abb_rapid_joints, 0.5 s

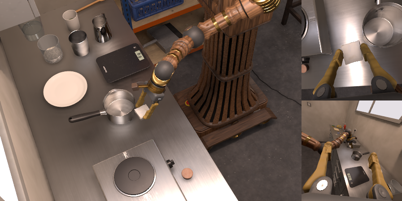R joints 157 57 28 144 108 -20 -4, 373 -73 374, 42 90 -7, 91 -42 7, 100. L joints 60 -15 -134 80 -32 89 -36, 648 359 115, 51 4 -86, 7 -100 0, 49. Torso joints 480. Camera 899 1202 1444, -18 -54 -82, -90 42 -7
T_ROB_R: MoveAbsJ [157.0,56.5,28.3,143.8,108.4,-19.8,-3.5], vmax, fine, tool0;
T_ROB_R: g_MoveTo 100.0;
T_ROB_L: MoveAbsJ [60.3,-15.5,-133.8,79.6,-32.4,89.2,-36.0], vmax, fine, tool0;
T_ROB_L: g_MoveTo 48.7;
Set_torso [480.1];

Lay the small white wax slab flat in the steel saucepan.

T_ROB_R: MoveAbsJ [157.0,56.5,28.3,143.8,108.5,-19.8,-3.6], vmax, fine, tool0;
T_ROB_L: MoveAbsJ [64.0,-19.9,-137.7,64.5,-36.0,80.5,-24.8], vmax, fine, tool0;
T_ROB_L: g_MoveTo 42.4;
